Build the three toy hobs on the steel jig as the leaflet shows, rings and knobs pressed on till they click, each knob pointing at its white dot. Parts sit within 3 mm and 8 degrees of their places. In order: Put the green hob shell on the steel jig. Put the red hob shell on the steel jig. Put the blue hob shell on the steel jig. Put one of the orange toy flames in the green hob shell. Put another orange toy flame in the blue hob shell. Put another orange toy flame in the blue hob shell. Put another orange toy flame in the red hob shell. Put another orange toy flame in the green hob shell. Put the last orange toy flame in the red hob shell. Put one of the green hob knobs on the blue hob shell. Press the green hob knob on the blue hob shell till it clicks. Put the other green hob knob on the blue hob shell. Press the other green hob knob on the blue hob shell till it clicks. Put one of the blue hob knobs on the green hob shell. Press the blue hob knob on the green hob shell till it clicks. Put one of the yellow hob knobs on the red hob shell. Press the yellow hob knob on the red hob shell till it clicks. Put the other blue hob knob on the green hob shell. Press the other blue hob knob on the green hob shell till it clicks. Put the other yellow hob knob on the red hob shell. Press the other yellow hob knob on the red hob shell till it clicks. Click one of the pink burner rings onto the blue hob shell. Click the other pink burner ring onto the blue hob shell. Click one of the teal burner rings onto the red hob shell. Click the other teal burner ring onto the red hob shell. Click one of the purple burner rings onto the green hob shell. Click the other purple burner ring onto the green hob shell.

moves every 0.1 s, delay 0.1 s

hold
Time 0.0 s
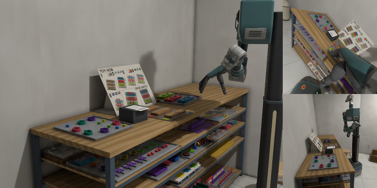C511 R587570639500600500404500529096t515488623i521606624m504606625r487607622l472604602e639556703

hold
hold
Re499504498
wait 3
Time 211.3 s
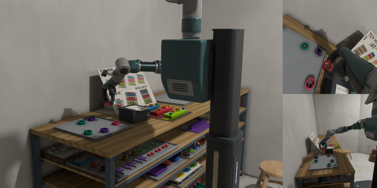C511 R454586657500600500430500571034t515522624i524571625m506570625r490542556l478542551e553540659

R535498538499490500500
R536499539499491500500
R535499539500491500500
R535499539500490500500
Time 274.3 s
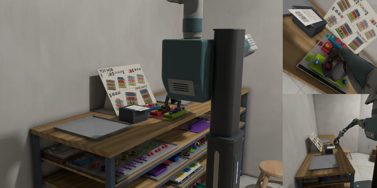C511 R541604683500600500416500555036t514520624i524572625m507570625r490543556l478541551e625512638

Rt500498500i500502500m500502500
Rt500495500i500506500m500506500r500499501l500499501
Rt501491500i500512500m500512500r500500503l501498503
R499498499t501488500i500516500m500515500r500498506l500498505
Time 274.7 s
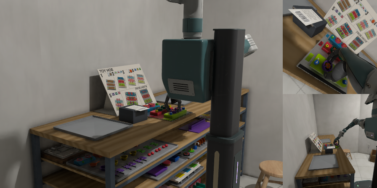C511 R541604683500600500416500555045t514516624i524576625m507575625r490542557l478541552e625512638

R499488499t500485500i499517500m500517500r500499503
R500475499t500489500r500497504
R501465501i499504500r500498503l501500502
R503460505r500499503e510495488
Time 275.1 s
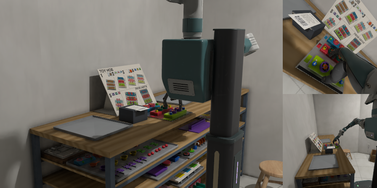C511 R541597683500600500416500555079t515500625i524595625m507593625r490540562l478539556e626511637

R507461515r500500502l501500502
R511464524l500500502
R514469533r500501501
R515472537r500501501
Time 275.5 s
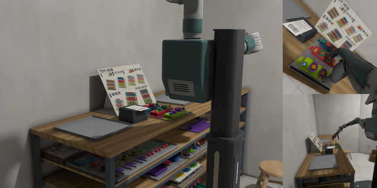C511 R545581691500600500416500555080t515499624i523594625m507594625r490540565l479539559e630509632

R516474536
R516476534
R513481527
R508486518
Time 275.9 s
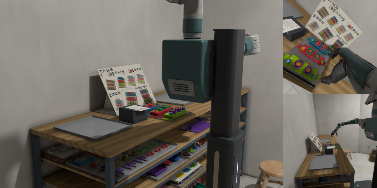C511 R552571707500600500416500555080t515499624i523594625m507594625r490540566l479539559e628511634

R504492509
hold
hold
hold
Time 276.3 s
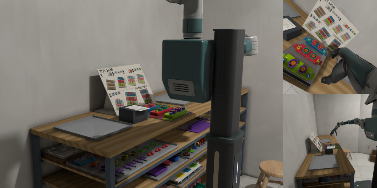C511 R554568710500600500416500555080t515499624i523594625m507594625r490540566l479539559e627512636

hold
hold
hold
hold
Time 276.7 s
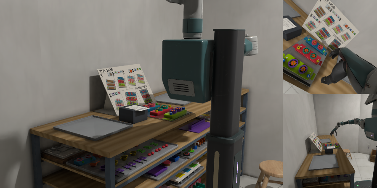C511 R554568710500600500416500555080t515499624i523594625m507594625r490540566l479539559e627512636

hold
hold
hold
hold
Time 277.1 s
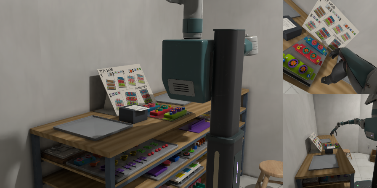C511 R554568710500600500416500555080t515499624i523594625m507594625r490540566l479539559e627512636

done
